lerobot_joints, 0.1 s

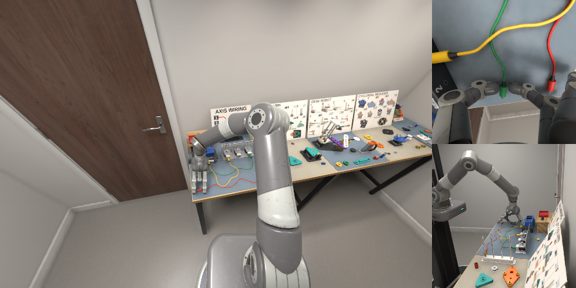R joints 4 50 40 102 -49 51 -144, 532 263 856, -8 7 -99, -100 -6 8, 16, tips 0 -21 158, 30 125 157, 0 19 160, -30 124 157. Torso joints 782. Camera 21 157 1654, 71 0 -71, 1 -100 0
{"j1.pos": 3.6, "j2.pos": 50.2, "j3.pos": 39.5, "j4.pos": 102.1, "j5.pos": -49.0, "j6.pos": 51.0, "j7.pos": -143.8, "grip.pos": 10, "thumb_x.pos": 0.0, "thumb_y.pos": -20.5, "thumb_z.pos": 157.6, "index_x.pos": 30.3, "index_y.pos": 124.6, "index_z.pos": 157.0, "middle_x.pos": 0.0, "middle_y.pos": 18.7, "middle_z.pos": 160.0, "ring_x.pos": -30.3, "ring_y.pos": 124.5, "ring_z.pos": 157.0, "t1.pos": 781.6}

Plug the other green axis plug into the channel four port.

{"j1.pos": 3.5, "j2.pos": 50.2, "j3.pos": 39.5, "j4.pos": 102.0, "j5.pos": -49.1, "j6.pos": 51.1, "j7.pos": -143.7, "grip.pos": 9, "thumb_x.pos": 0.0, "thumb_y.pos": -18.6, "thumb_z.pos": 157.6, "index_x.pos": 30.3, "index_y.pos": 124.4, "index_z.pos": 157.3, "middle_x.pos": 0.0, "middle_y.pos": 16.5, "middle_z.pos": 159.9, "ring_x.pos": -30.3, "ring_y.pos": 124.3, "ring_z.pos": 156.5, "t1.pos": 781.6}
